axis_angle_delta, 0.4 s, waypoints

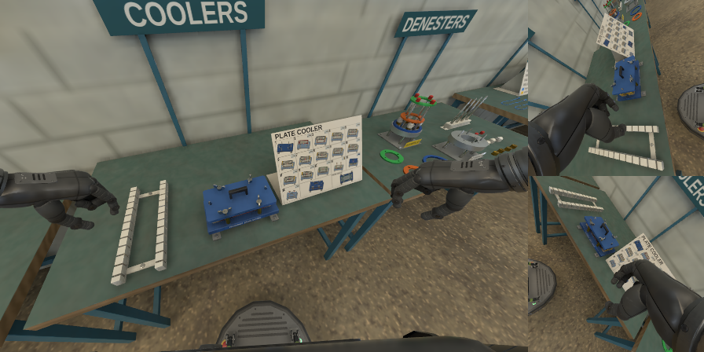R 264 -329 313, 0 0 -100, 69 72 0, 36, tips 15 21 124, 23 72 125, 6 72 125, -10 40 66, -21 39 60. L 277 328 305, 1 -1 -100, -68 73 -1, 17, tips 15 -24 124, 15 -69 125, 6 -43 75, -10 -40 66, -22 -39 60. Base. Head -3 46. Camera 68 -4 628, 69 -3 -72, -5 -100 0

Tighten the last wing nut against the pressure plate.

right position: 0.1 0.0 0.0; rotation: 0.59 0.81 0.01 0.1; gripper: 3.6; thumb: 0.0 -0.1 0.0; index: 0.0 0.0 0.0; middle: 0.0 0.1 0.0; ring: 0.0 0.0 0.0; little: 0.0 0.0 -0.1
left position: -1.1 0.9 0.7; rotation: 0.52 0.68 0.52 0.9; gripper: 1.7; thumb: 0.0 0.0 0.0; index: 0.0 0.0 0.0; middle: 0.0 0.0 -0.1; ring: -0.1 0.0 0.0; little: 0.0 0.0 0.0
base: 0.0 0.0 0.0
